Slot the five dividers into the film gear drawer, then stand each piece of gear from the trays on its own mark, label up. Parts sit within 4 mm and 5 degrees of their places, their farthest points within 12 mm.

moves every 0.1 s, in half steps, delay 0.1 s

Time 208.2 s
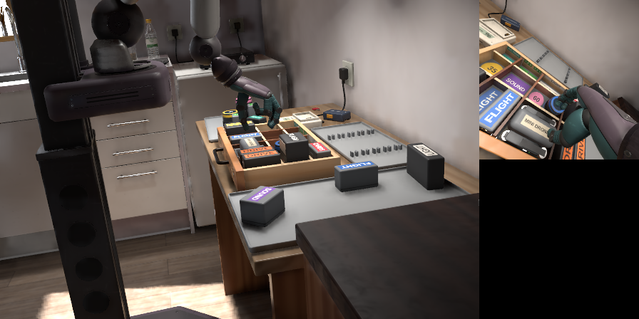C518 R508576563501600500599499514047t515516624i524578625m507578625r490540566l479539559e485437552

R638484411500504500500m500499500
R642494408500504500500t500498500
R642498408498504501500i500500499
R642500408
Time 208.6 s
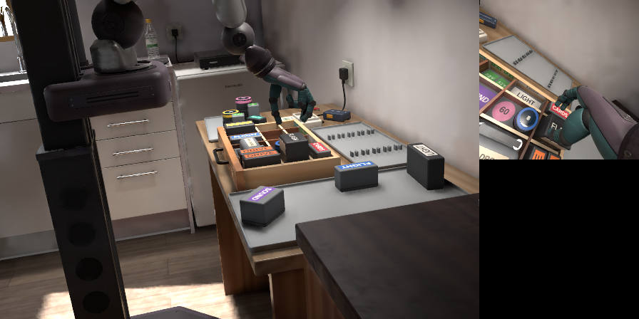C518 R528572551500600500599500512046t515516625i524578626m506577625r490540566l479539559e483435539

R640500410500504500500
R640500410499504498500m500501500
R640500410499506498500
R640500410
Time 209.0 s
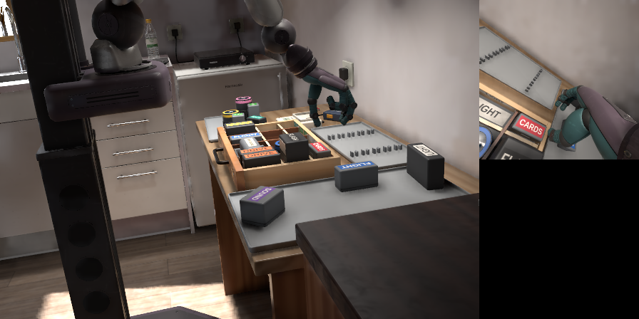C518 R553572535500600500599500510046t515516624i524578625m506577625r490540566l479539559e490442524

R640502410
R640504410500504500500
R637510414500504500500
R629516420
